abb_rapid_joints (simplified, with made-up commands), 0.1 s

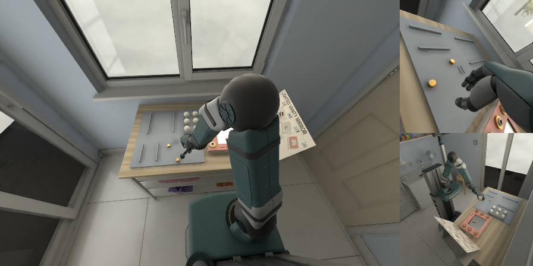R joints -26 20 139 -16 -1, 435 203 848, 0 -1 -100, 89 45 0, 29, tips 15 25 124, 21 69 125, 4 69 125. Torso joints 583. Base. Head -5 52. Camera 15 166 1528, 61 -6 -79, -9 -100 0
MoveAbsJ [-26.4,19.7,138.9,-15.5,-0.7], v10, fine, tool0;
g_MoveTo 29.3;
Set_thumb [15.2,24.7,124.1];
Set_index [21.0,68.7,125.3];
Set_middle [4.3,69.2,125.3];
Set_torso [583.0];
Set_base [0.0,0.0,0.0];
Set_head [-5.1,51.9];

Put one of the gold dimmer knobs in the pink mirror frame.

MoveAbsJ [-33.4,21.1,137.8,-15.8,0.0], v400, fine, tool0;
g_MoveTo 29.8;
Set_thumb [15.0,24.8,124.5];
Set_index [21.4,68.3,125.6];
